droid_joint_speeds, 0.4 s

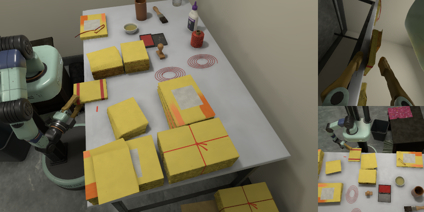R joints 91 102 80 -149 -88 -91, 174 -39 8, 53 85 0, 0 0 100, 42. Torso joints 627. Camera 404 -657 717, 13 58 -80, 97 -23 0

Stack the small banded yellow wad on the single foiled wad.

[0.00, -0.01, 0.01, 0.00, 0.01, 0.01, 0.98, 0.000]
